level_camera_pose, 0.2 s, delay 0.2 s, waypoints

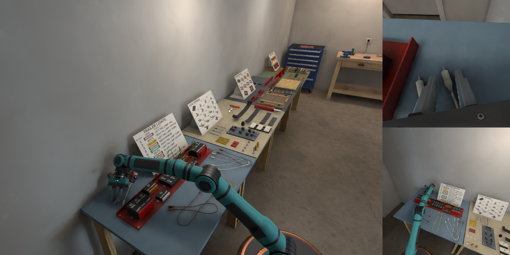R -461 1014 938, -12 72 -68, -98 0 17, 28. Base. Camera 1859, -1 49 87, 100 1 0
R385753484488572432402500517028 B500500500

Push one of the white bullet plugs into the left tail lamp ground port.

R384756483488572432402500517028
